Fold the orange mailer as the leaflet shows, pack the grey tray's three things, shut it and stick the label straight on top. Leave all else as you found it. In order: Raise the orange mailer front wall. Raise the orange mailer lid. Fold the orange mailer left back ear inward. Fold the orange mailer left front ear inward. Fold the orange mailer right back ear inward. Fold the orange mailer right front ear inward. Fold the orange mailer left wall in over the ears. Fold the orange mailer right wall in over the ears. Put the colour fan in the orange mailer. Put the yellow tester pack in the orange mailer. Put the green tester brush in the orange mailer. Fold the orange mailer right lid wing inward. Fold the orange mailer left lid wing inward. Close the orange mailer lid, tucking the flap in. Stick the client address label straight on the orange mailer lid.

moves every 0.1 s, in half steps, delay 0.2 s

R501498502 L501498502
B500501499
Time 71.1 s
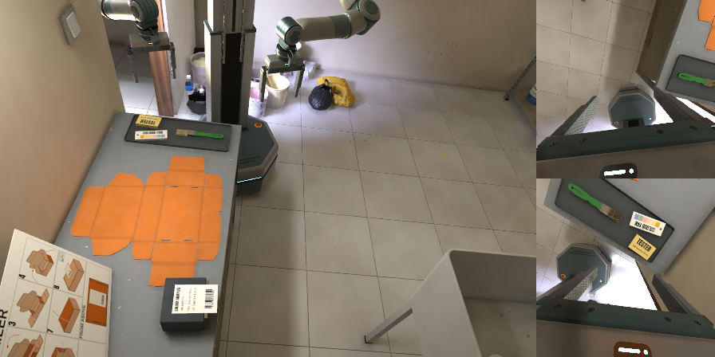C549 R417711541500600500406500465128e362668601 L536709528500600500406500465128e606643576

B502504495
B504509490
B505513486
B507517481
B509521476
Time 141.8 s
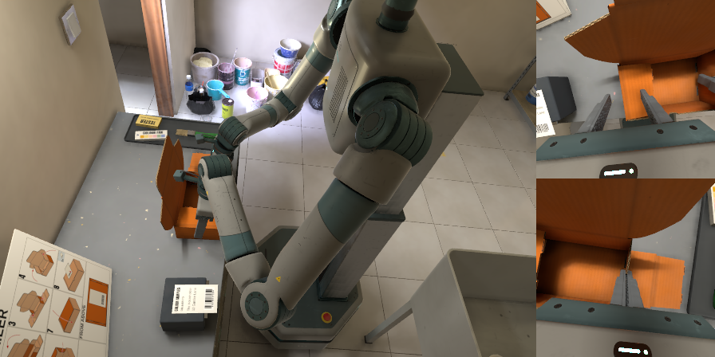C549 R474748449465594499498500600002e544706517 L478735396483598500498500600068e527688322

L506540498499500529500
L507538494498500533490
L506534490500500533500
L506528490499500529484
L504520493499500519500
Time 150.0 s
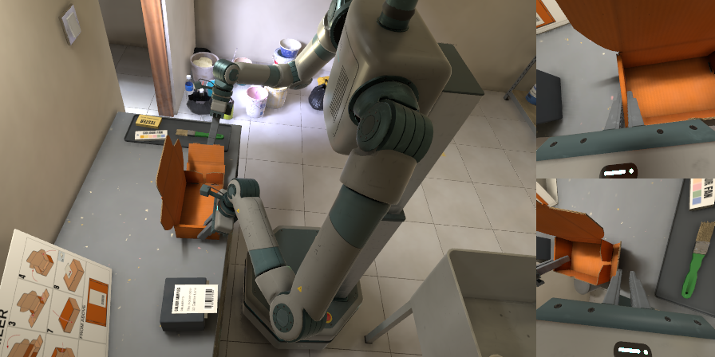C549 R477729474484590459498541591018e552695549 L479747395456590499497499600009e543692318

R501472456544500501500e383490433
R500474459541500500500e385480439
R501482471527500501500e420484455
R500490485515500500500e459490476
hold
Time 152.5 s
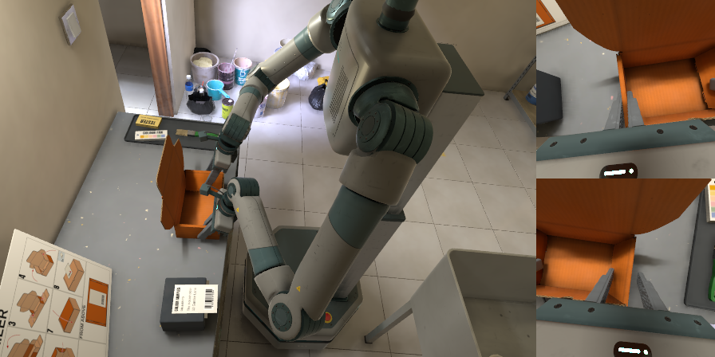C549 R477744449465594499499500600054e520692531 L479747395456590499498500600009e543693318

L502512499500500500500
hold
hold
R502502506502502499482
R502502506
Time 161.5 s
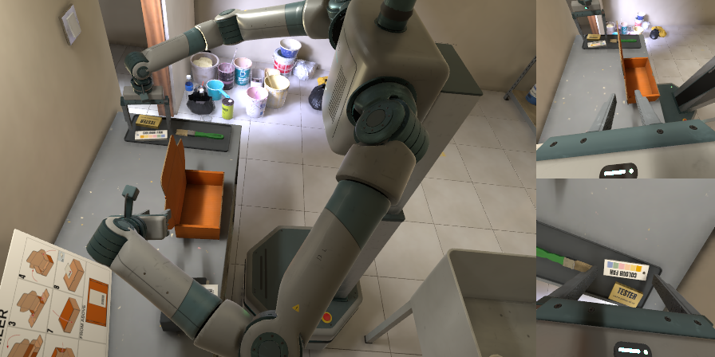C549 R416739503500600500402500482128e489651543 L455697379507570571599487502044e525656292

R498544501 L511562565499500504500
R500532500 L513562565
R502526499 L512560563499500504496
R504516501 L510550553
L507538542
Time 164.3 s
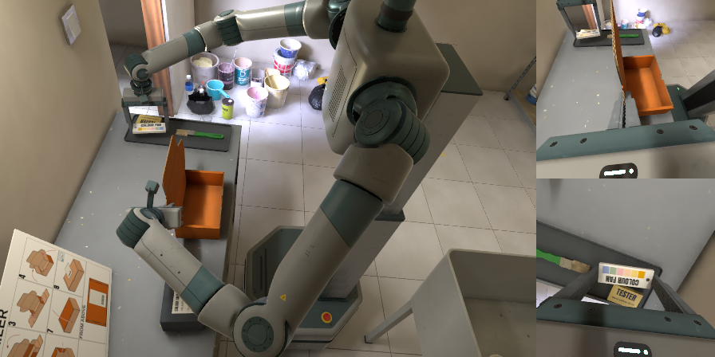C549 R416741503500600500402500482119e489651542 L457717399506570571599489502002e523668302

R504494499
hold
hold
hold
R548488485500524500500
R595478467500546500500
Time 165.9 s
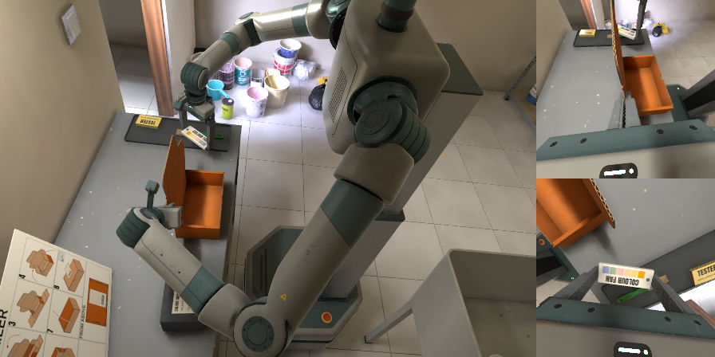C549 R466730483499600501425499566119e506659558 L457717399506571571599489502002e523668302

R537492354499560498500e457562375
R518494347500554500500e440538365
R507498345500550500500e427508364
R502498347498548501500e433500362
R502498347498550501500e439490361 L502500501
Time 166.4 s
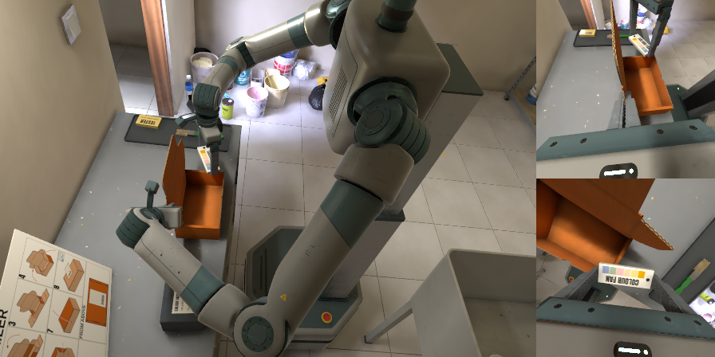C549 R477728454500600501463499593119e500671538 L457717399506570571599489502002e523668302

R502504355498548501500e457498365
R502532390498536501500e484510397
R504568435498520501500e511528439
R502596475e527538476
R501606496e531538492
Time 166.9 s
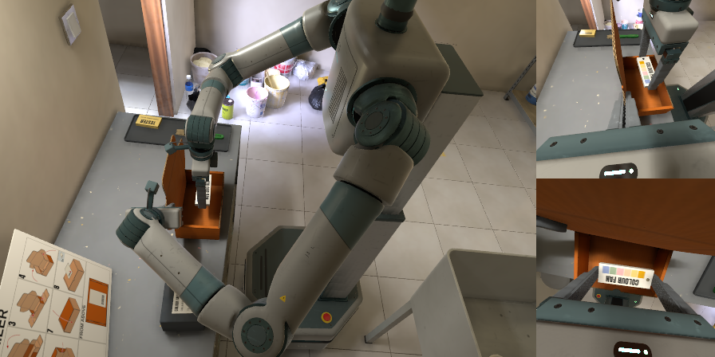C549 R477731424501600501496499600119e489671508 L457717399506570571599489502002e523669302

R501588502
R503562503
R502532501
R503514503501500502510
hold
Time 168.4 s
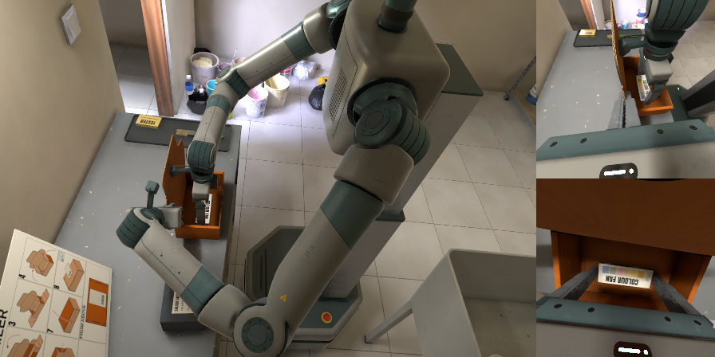C549 R477751422500600501498499600128e495679504 L457717399506570571599489502002e523669302

R501456502
R501414502
R501382504
R502384514500502500492e466456513
R500410554
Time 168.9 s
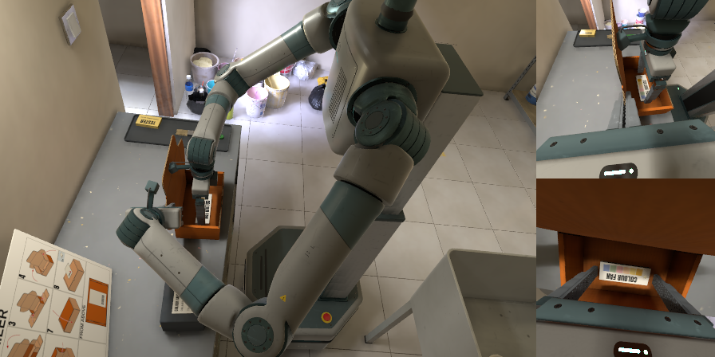C549 R477744422500600500498500600128e493677505 L457717399506570571599489502002e523669302

R498442598499504498492
R497474633499504498500
R495490648499506498492
R496498650
R496500650502506499492e543468635
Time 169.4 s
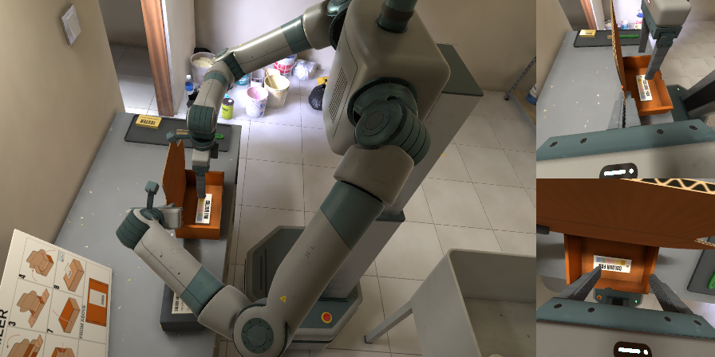C549 R476727435500600500500500600112e491670519 L457717399506570571599489502002e523668302

R493500649502506499500e549460632
R489500648502506499493
R473502641500504500500
R454506632500504500496
R431510615500504500500
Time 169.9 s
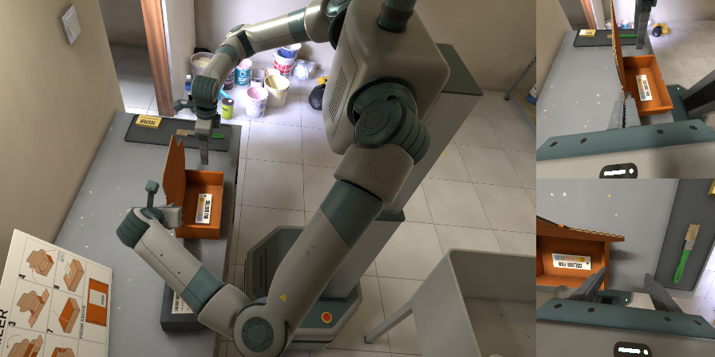C549 R475727468500600500504500600089e501663548 L457717399506570571599489502002e523668302

R412512597502504499496
R397514580
R391514572500504500496
R388514568
R388514568501502502496e470484481
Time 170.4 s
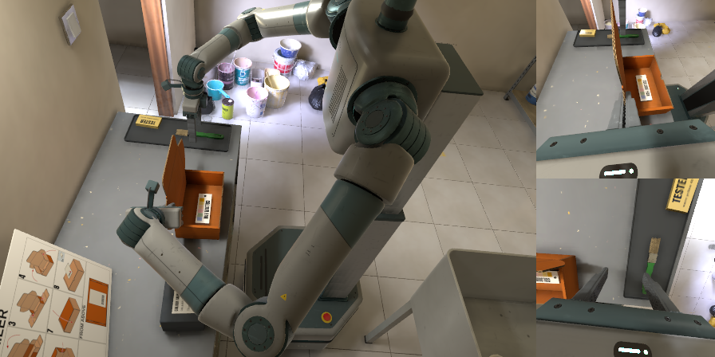C549 R459729492501600500506500600081e507656562 L457717399506571571599490502002e523668302

R387514567501502502500e464484474
R387514567501502502496
R387514567501504502500
R387514567503502503496
R387514567503502503500
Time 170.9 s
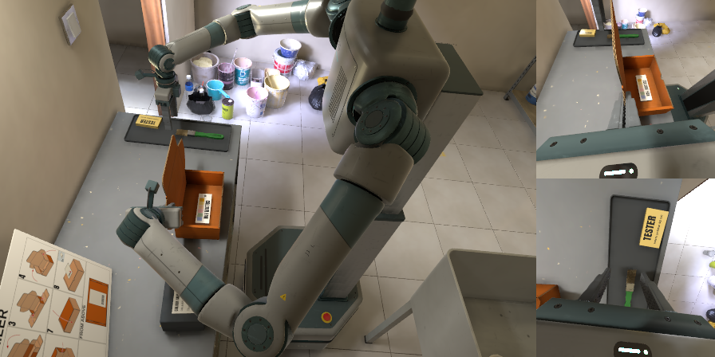C549 R434733508501600499508501600069e501652558 L457717399506571571599489502002e523668302

R394514563
R427508544501502502500
hold
hold
hold
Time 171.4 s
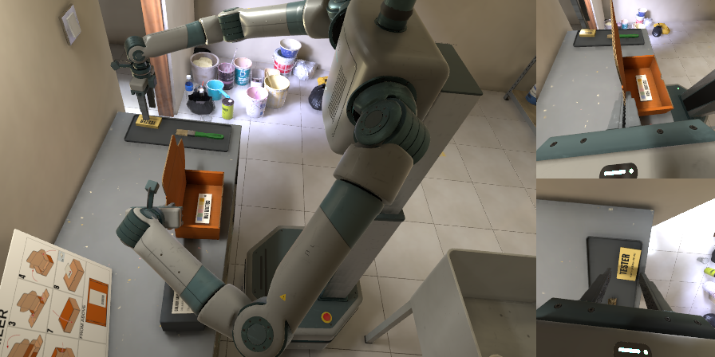C549 R411737521501600499510501600065e490650546 L457717399506571571599489502002e523668302

hold
hold
hold
R501500498
R503498495
hold
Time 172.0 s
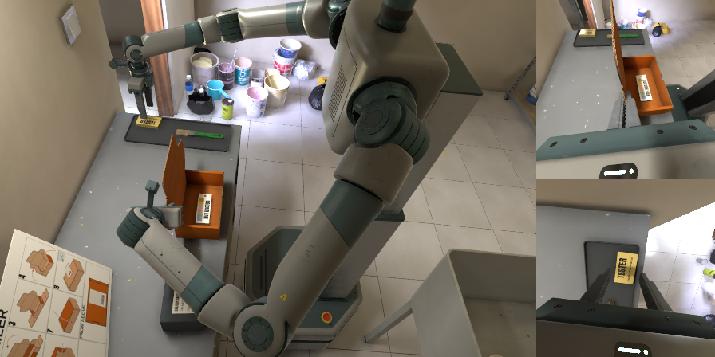C549 R410737522500600500510500599065e490650545 L457717399506571571599489502002e523668302

hold
R502498499
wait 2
R502524499
R502546501500498500500
R504554501
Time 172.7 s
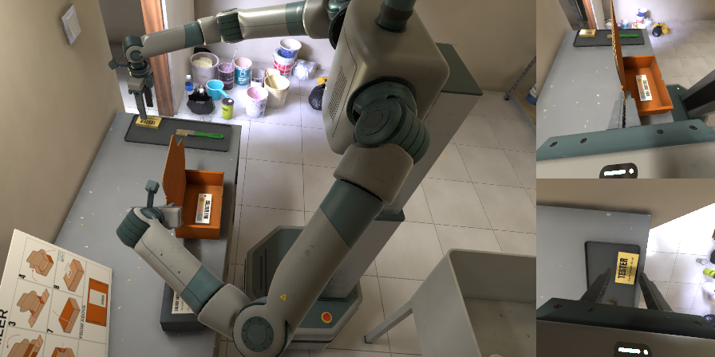C549 R410737522500600500510500599065e490650545 L457717399506571571599489502002e523668302

R502542501
R502532499
R502528499
R502518501
hold
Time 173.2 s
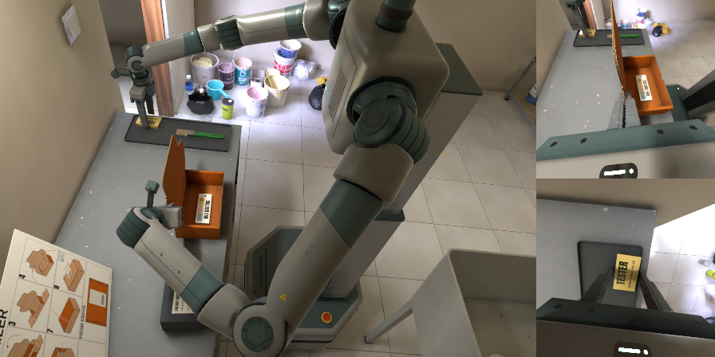C549 R410747522501600500509500600065e489654540 L457717399506571571599489502002e523668302

hold
hold
R502498499501500502474
hold
R502498501
hold
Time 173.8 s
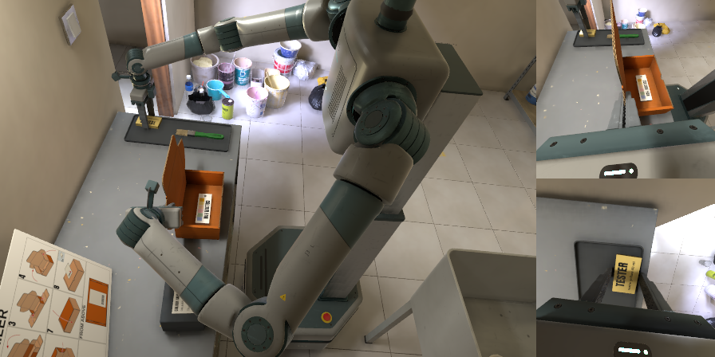C549 R410749522500600500509500600054e489656539 L457717399506571571599489502002e523668302

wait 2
R502490501
R502478501
R502458499e493478512
R502440499
R502442499
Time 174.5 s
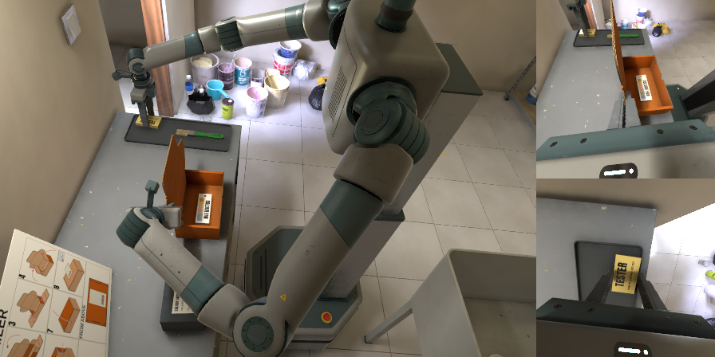C549 R410748522500600500509500600054e490655540 L457717399506571571599489502002e523668302

R504462499499500498500
hold
hold
hold
R542492477500484500500
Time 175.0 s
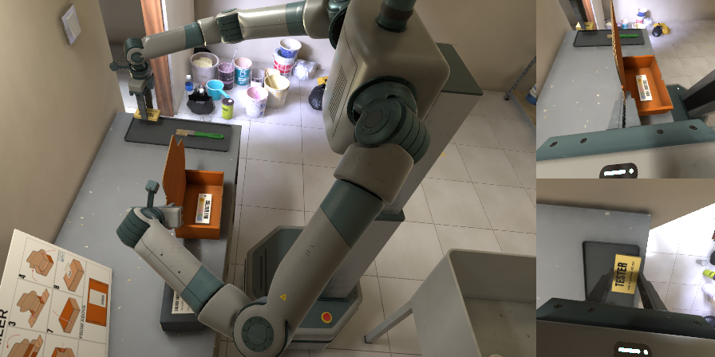C549 R410739522500600500509500600054e490651544 L457717399506571571599489502002e523668302

R579484453500466500500
R611478436500452500500
R622474427498448501500
R627474426499446498500e540498550
R627474424499446496500e531494539
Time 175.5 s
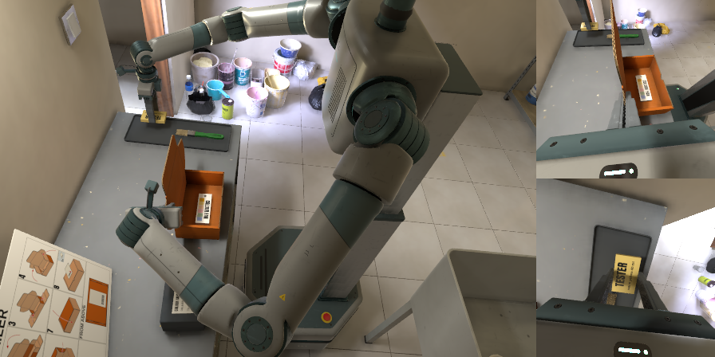C549 R422736514499600501490499599054e498652555 L457717399506571571599489502002e523668302

R627474424499444496500
R627474424499444496500
R627474424499444498500
R626474422499444498500
R622476414499444498500
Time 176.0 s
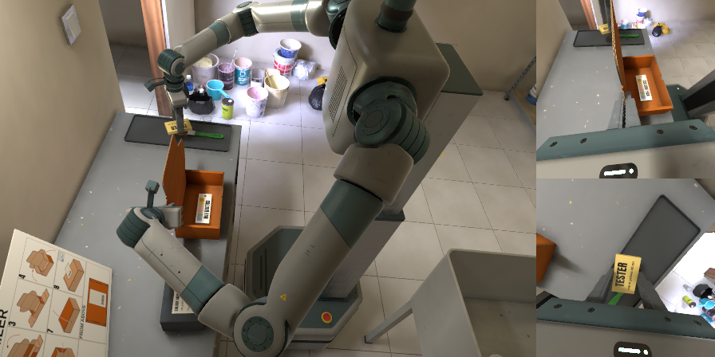C549 R447731499499600501454499589054e504651561 L457717399506571571599489502002e523668302

R614478406499444498500
R595482389499442498500e461518446
R572484372499442498500
R544488360499444498500
R523494351499448498500
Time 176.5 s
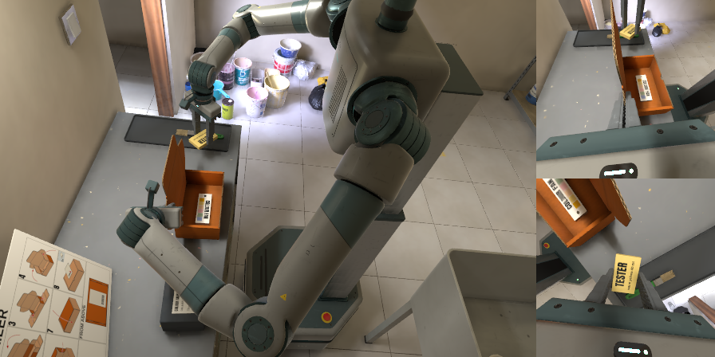C549 R472727480499600500422499562054e503654559 L457717399506571571599490502002e523668302

R510496349499450498500
R504498348500452500500
R502496347498452501500
R502498349498454501500
R502518371498460501500
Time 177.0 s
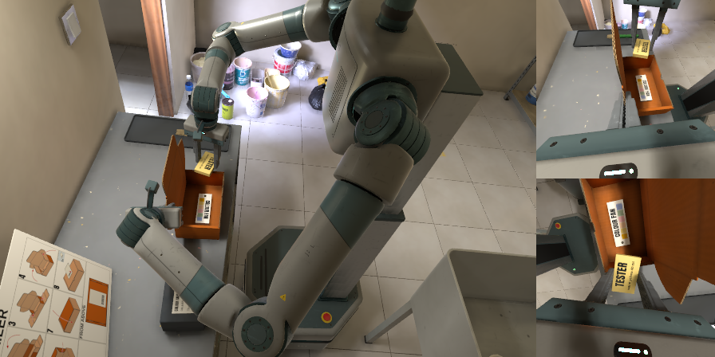C549 R477726448500600501404500526054e488659532 L457717399506570571599489502002e523668302

R502544404499470502500
R502574444499482502500
R502592477e517536471
R501586498498498501500
R501566504
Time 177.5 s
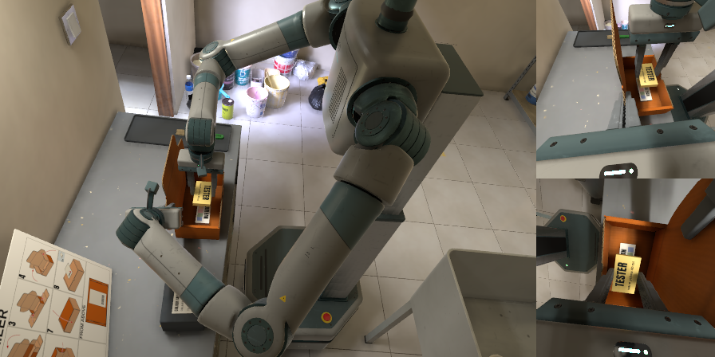C549 R477732422500600501400500499054e482662507 L457717399506570571599489502002e523668302

R501538504
R501518504500500500513
R501504502
hold
hold
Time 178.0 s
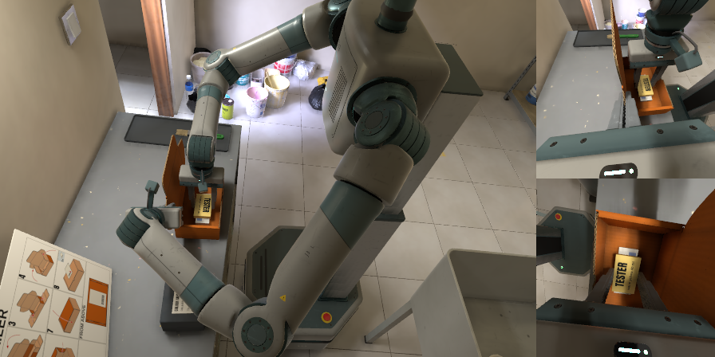C549 R477745422500600500400500498066e485667505 L457717399506570571599489502002e523669302

hold
hold
R502498501
hold
R503498503
hold
hold
R503498503
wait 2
R501456502
R502416506500502500500
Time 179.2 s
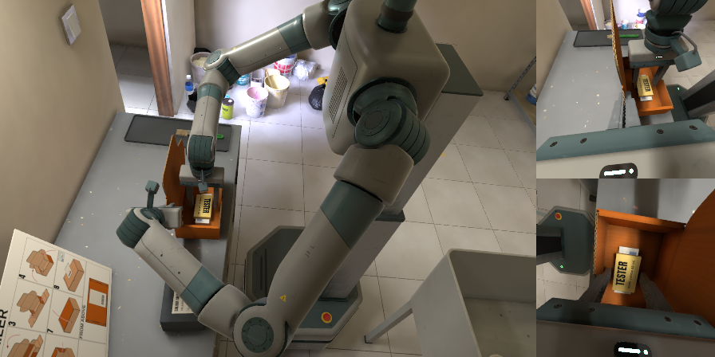C549 R477745422500600500400500498067e485667506 L457717399506570571599489502002e523669302

R498392523501510502500
R501404551500524500495
R497436594500542500500
R496470627500556500496
R495492648500566500500
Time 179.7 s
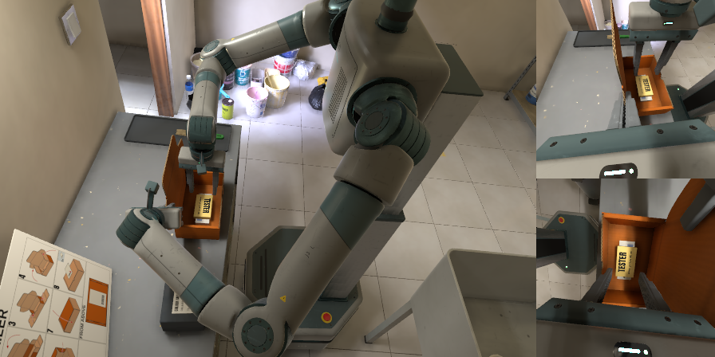C549 R477729427500600500400500506062e482661510 L457717399506570571599489502002e523669302

R497500654500568500496e555494641
R497500654500570500500
R494500652501570498496
R491504649501570498500
R484508647502570499496
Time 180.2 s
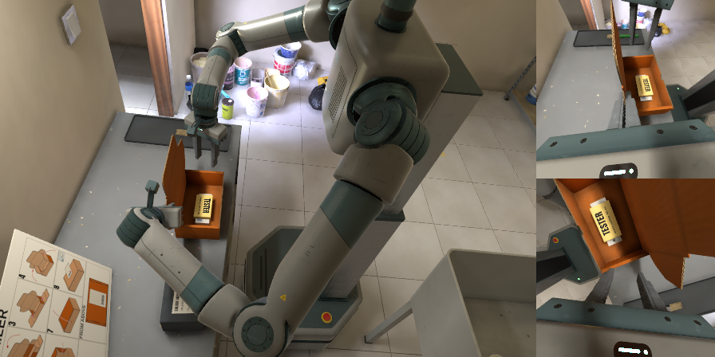C549 R476727458499600500415500553050e492660539 L457717399506571571599489502002e523669302

R475518641500572500500
R464524631500574500496
R454532624500574500500
R447538615502574501496e543486545
R442544610502572501500
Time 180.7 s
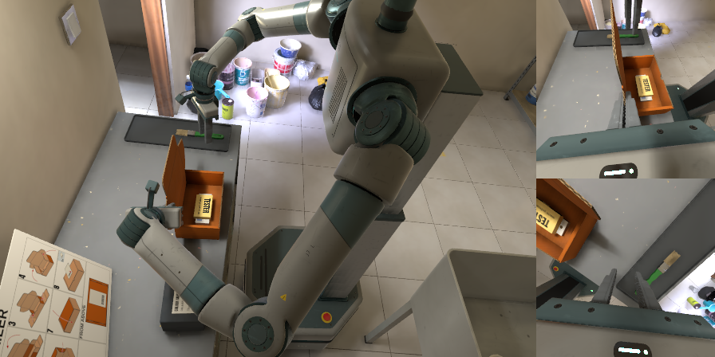C549 R470730489501600499456501590042e508656563 L457717399506571571599490502002e523669302

R444542601502568501500
R461528572501548502500
hold
R494502510501508502500
R500498500
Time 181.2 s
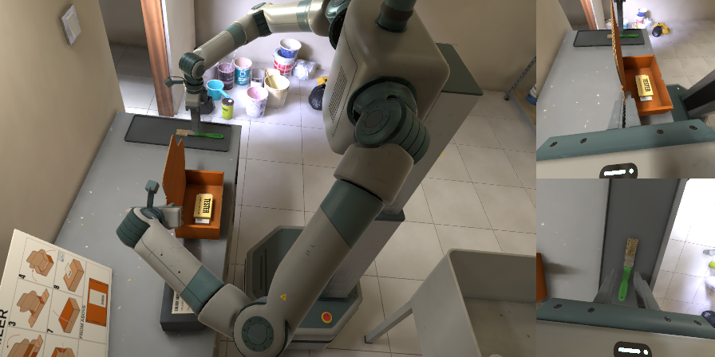C549 R459739510501600500502500600038e516655570 L457717399506571571599489502002e523668302

hold
hold
hold
R501498498
hold
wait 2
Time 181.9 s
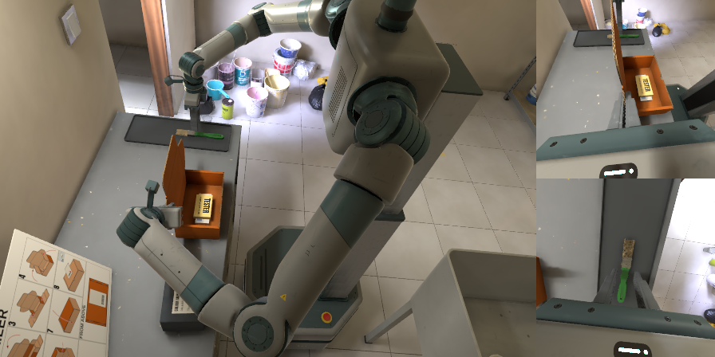C549 R459739511500600500503500600038e517655570 L457717399506571571599490502002e523668302

R499524498
R499548498
R500556500
R502544499
R502532499
R502526499
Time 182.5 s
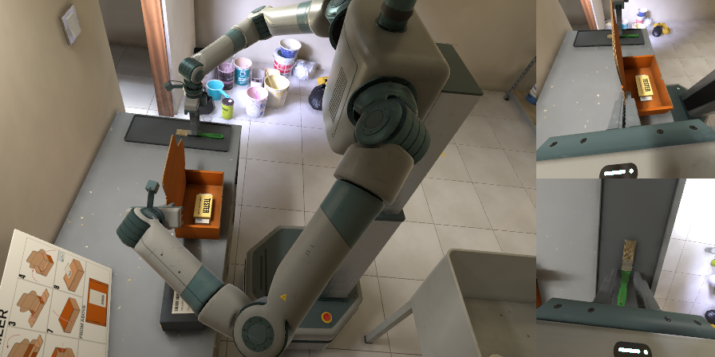C549 R458746510501600500503500600038e517658568 L457717399506571571599489502002e523668302

R502518501
R502508499
hold
hold
R502498499500500500474
